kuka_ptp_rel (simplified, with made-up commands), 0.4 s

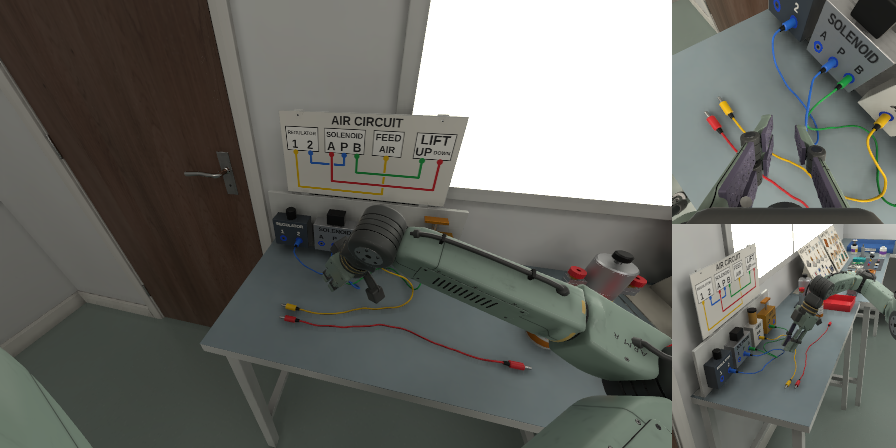R joints 43 94 -68 136 87 -76 28, 581 242 102, 31 45 -84, 91 -40 12, 26. Torso joints 567. Base. Camera 233 44 516, 72 41 -55, 50 -87 0

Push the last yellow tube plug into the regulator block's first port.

PTP_REL {A1 -9.51, A2 5.20, A3 -1.83, A4 5.75, A5 -2.75, A6 -1.81, A7 -8.44}
